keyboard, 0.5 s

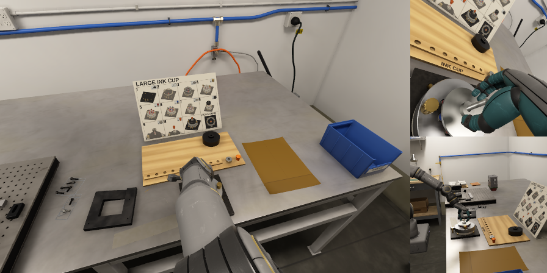R -2 566 408, 0 100 0, 32 0 95, 32, tips 13 17 104, 20 61 105, 6 62 105. Base. Camera 660, 0 65 76, 100 0 0

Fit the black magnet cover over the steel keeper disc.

> d3 r49 w26 q2 z4 thumb 0 -1 0 index 0 2 0 middle 0 2 0
